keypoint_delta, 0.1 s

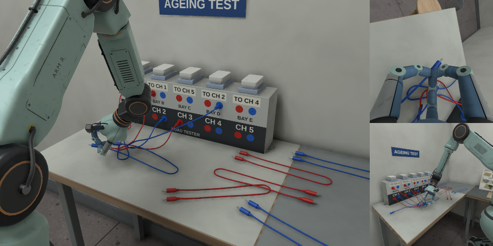R -291 490 863, -61 75 27, -5 -37 93, 1, tips 0 -8 132, 6 3 130, -7 7 133. Base. Camera 546, -1 43 90, 100 3 0

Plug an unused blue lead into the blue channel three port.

R516478482519486564529487554t500508494i492495494m510491491 B500500500
